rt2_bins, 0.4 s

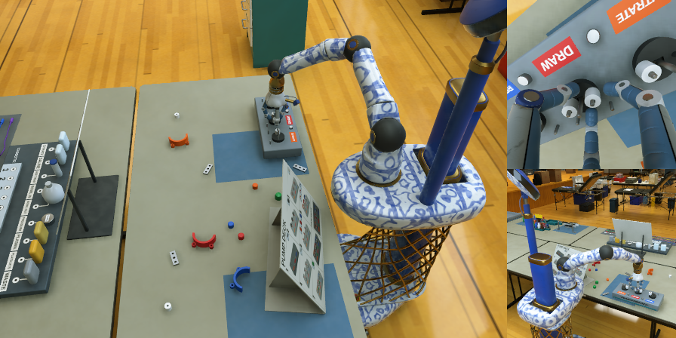R 364 -431 883, 0 0 -100, 87 49 0, 36, tips 0 -26 146, 23 13 146, -23 13 147. Base. Camera 616 1058 2166, -7 -68 -73, -99 12 -1

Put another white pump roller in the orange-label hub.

0 144 145 155 129 125 128 168 128 126 128 130 129 128 125 129 128 128 128 128
